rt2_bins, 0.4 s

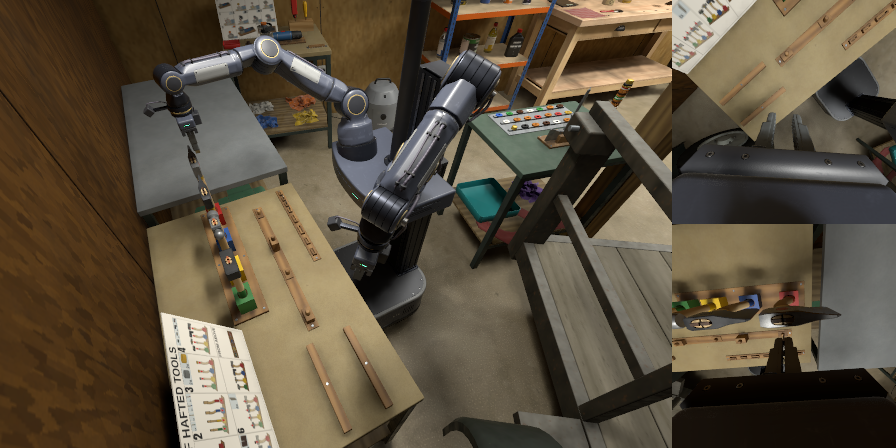R 633 -237 1113, -1 0 -100, 0 -100 0, 2. L 375 427 1085, 12 -12 -99, -71 -71 0, 23. Base. Camera 622 800 1746, -30 -60 -74, -89 45 -1

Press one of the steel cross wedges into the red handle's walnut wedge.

0 143 128 124 128 128 128 255 128 128 128 128 128 128 202 128 128 128
